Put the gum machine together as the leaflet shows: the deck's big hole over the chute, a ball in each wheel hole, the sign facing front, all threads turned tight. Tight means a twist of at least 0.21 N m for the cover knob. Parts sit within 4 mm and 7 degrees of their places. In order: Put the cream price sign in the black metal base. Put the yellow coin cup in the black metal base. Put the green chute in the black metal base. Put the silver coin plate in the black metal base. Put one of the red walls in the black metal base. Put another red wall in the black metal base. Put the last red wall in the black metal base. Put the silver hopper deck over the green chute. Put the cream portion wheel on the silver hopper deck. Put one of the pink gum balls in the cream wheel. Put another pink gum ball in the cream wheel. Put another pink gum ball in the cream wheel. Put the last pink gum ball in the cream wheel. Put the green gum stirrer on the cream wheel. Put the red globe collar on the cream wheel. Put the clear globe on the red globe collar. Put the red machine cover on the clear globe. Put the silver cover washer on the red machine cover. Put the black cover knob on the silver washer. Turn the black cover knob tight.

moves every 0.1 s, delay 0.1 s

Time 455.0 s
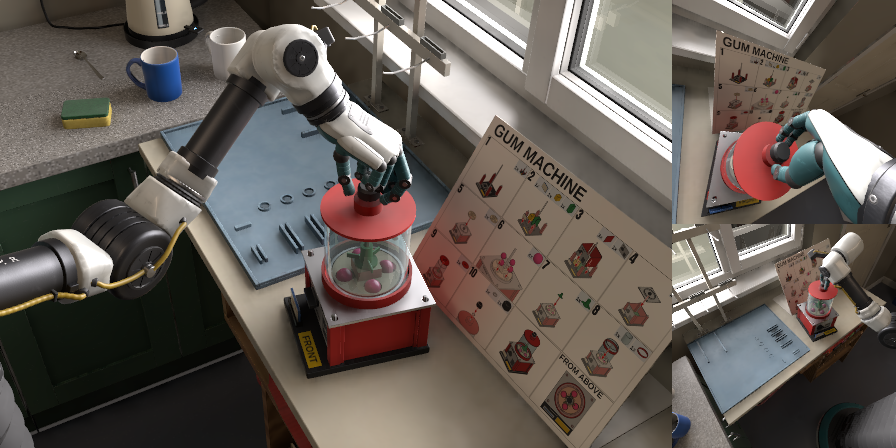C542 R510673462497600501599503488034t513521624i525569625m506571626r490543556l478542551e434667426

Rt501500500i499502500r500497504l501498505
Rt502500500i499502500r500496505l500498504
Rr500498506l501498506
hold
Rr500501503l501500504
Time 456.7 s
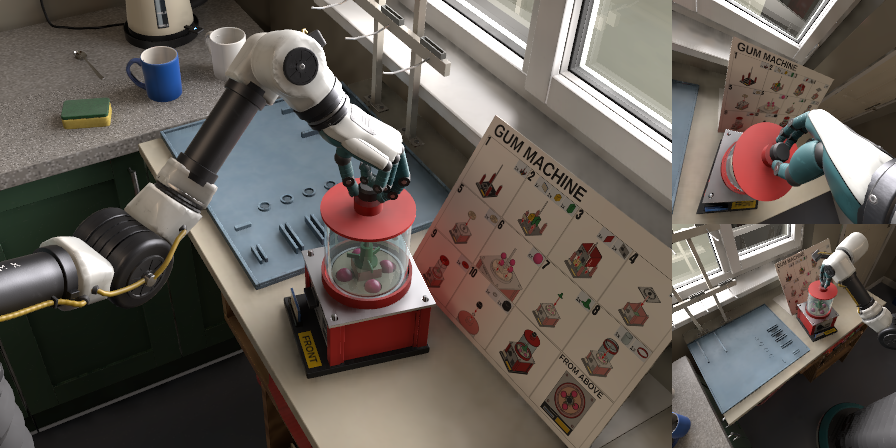C542 R510673462498600501599503487023t513527624i524566625m506564625r490540561l479540555e434669426

R498498500499538500500t506522493l500500498
R498498500499538501500t509524492i498488496m500489495r500501497l500501498
R497498500499530501500t512527491i498487496m500487495l500501498
R497498500500517500500t515528490m500485494
Rt516528490r499501499l500501499
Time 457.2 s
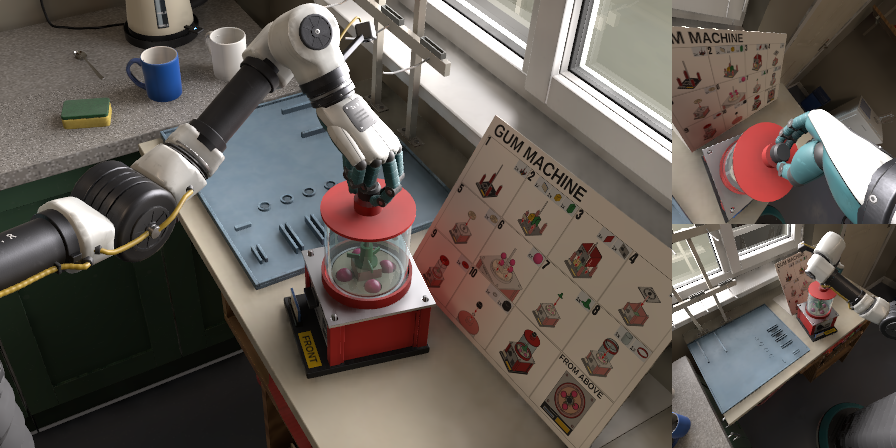C542 R510673462498600501574502432020t506529623i524564625m506564625r490541558l479541552e436654430

R497498500500501500500t517528489m499485493
hold
Rt514521493i497490497m498488495r500501499
R498498500500499500500t505507499i499496499m499496499r501500500
R498498500500495500500t500499500i500501500m500501500
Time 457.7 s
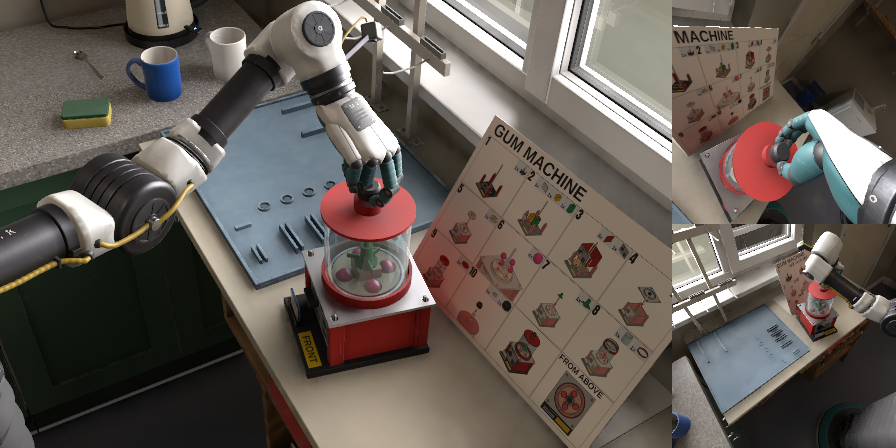C542 R510673462498600501571502430019t507530623i525564625m507565625r490542557l478542551e436653431

R498498500501481500500t500497500i500503500m501503500r500499500
R498498499501467500500t500495500i500505500m501505500
R498498499501458500500t505493501i499507500m500506500r499499504l500499501
R499498499501452500500t507494501i499506500r500499504l501497503
R499498499501460499500t507497501i499503500m499502500r500502505l501498506
